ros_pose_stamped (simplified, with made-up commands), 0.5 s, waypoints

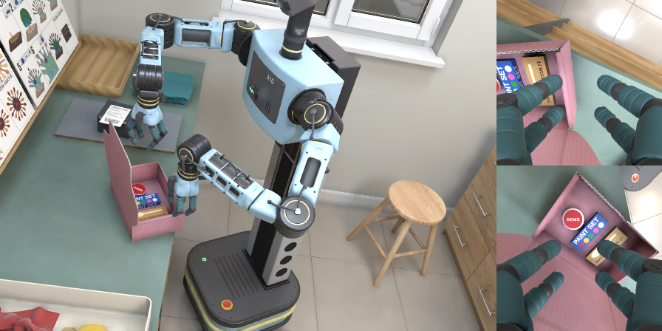R 456 -57 1030, 1 0 -100, -65 76 -1, 34, tips 19 -25 131, 19 25 131, -19 25 131, -19 -24 131. L 421 154 949, 6 -9 -99, 9 99 -8, 32, tips 19 25 130, 19 -24 131, -19 -24 130, -19 24 130. Base. Camera 842 1037 1960, -44 -63 -64, -88 44 18
right_pose: {position: {x: 0.4559, y: -0.0572, z: 1.0296}, orientation: {x: -0.348, y: 0.938, z: -0.003, w: 0.006}}
right_gripper: {position: 0.0339}
right_thumb: {thumb_x: 0.0187, thumb_y: -0.0251, thumb_z: 0.1314}
right_index: {index_x: 0.0186, index_y: 0.0250, index_z: 0.1310}
right_middle: {middle_x: -0.0186, middle_y: 0.0248, middle_z: 0.1309}
right_ring: {ring_x: -0.0186, ring_y: -0.0245, ring_z: 0.1311}
left_pose: {position: {x: 0.4207, y: 0.1540, z: 0.9488}, orientation: {x: 0.043, y: 0.998, z: -0.041, w: 0.034}}
left_gripper: {position: 0.0322}
left_thumb: {thumb_x: 0.0187, thumb_y: 0.0247, thumb_z: 0.1305}
left_index: {index_x: 0.0186, index_y: -0.0237, index_z: 0.1309}
left_middle: {middle_x: -0.0186, middle_y: -0.0242, middle_z: 0.1304}
left_ring: {ring_x: -0.0186, ring_y: 0.0243, ring_z: 0.1303}
base: {forward: 0.0000, left: 0.0000, turn_left: 0.000}

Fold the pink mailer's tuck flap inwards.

right_pose: {position: {x: 0.4700, y: -0.0520, z: 1.0725}, orientation: {x: -0.682, y: 0.726, z: -0.065, w: 0.064}}
right_gripper: {position: 0.0342}
right_thumb: {thumb_x: 0.0187, thumb_y: -0.0245, thumb_z: 0.1312}
right_index: {index_x: 0.0186, index_y: 0.0247, index_z: 0.1308}
right_middle: {middle_x: -0.0186, middle_y: 0.0245, middle_z: 0.1308}
right_ring: {ring_x: -0.0186, ring_y: -0.0248, ring_z: 0.1312}
left_pose: {position: {x: 0.4259, y: 0.1201, z: 0.8601}, orientation: {x: 0.003, y: 0.998, z: 0.002, w: 0.069}}
left_gripper: {position: 0.0238}
left_thumb: {thumb_x: 0.0187, thumb_y: 0.0226, thumb_z: 0.1305}
left_index: {index_x: 0.0186, index_y: -0.0196, index_z: 0.1303}
left_middle: {middle_x: -0.0186, middle_y: -0.0207, middle_z: 0.1305}
left_ring: {ring_x: -0.0186, ring_y: 0.0208, ring_z: 0.1304}
base: {forward: 0.0000, left: 0.0001, turn_left: 0.000}
